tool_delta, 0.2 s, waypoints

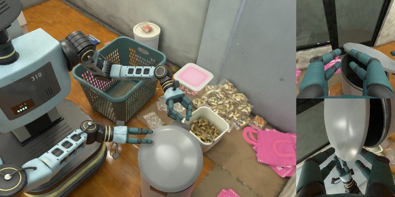R 5 792 494, 96 28 9, -29 84 46, 51, tips 19 -32 131, 19 35 131, -19 32 131, -19 -32 131. L 155 757 567, 35 21 -91, -93 0 -36, 20, tips 19 18 131, 19 -18 131, -19 -18 131, -19 18 131. Camera 1241, 1 75 66, 100 -2 0

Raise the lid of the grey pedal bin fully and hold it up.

R507471485506491516498t500500500i500498500m500500501r500500501 L495465466500500500501t500500500i500500499m500500499r500500500
